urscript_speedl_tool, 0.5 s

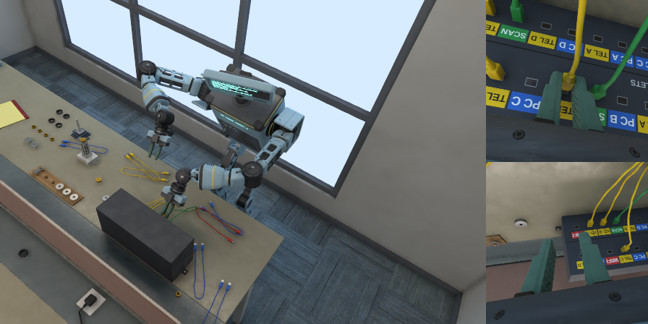R -291 1375 1283, -23 77 -60, 93 0 -36, 28. L -186 1425 970, -36 77 -53, 83 0 -56, 13. Base. Camera 1568, 9 72 68, 99 -12 0

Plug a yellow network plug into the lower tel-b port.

speedl(in_tool([0.000, 0.000, 0.000, 0.00, 0.00, 0.00]), a=5) # right
rq_move(191) # right
speedl(in_tool([-0.031, 0.001, 0.033, 0.00, -0.06, 0.00]), a=5) # left
rq_move(255) # left
set_base([-0.001, 0.000, 0.000])
